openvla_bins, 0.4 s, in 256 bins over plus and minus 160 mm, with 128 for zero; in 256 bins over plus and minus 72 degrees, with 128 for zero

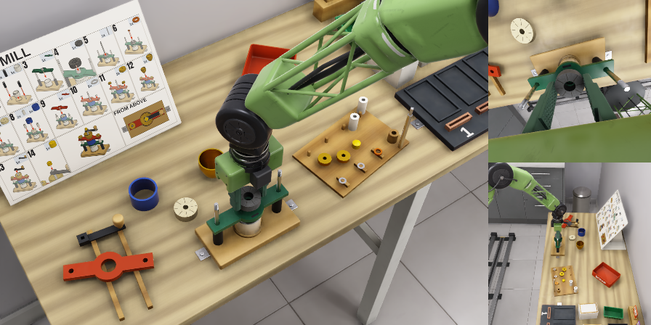R 8 67 1197, -1 61 80, 83 -44 34, 46. Base. Camera 1099, 1 -61 -79

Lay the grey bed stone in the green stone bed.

128 131 132 128 128 128 92 128 128 128
